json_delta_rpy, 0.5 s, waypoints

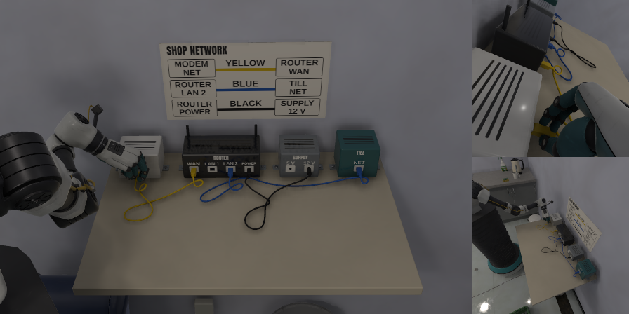R 441 -529 41, 5 -22 -97, -71 -69 12, 7, tips 14 36 124, 24 59 126, 6 58 125, -10 43 56, -22 42 50. Base. Camera -747 -82 994, 68 -44 -59, -56 -83 -2

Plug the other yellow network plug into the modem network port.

{"arm": {"position": {"x": 5.5, "y": -3.3, "z": 1.1}, "rotation": {"roll": -0.1, "pitch": -0.1, "yaw": 0.0}, "grip": 0.00, "thumb": {"thumb_x": 3.3, "thumb_y": 22.0, "thumb_z": -8.0}, "index": {"index_x": -2.1, "index_y": -12.2, "index_z": -4.0}, "middle": {"middle_x": 0.0, "middle_y": -9.8, "middle_z": -3.9}, "ring": {"ring_x": -0.1, "ring_y": 0.2, "ring_z": -0.4}, "little": {"little_x": 0.5, "little_y": -0.4, "little_z": 0.9}}, "base": {"forward": -0.1, "left": -0.1, "turn_left": 0.0}}
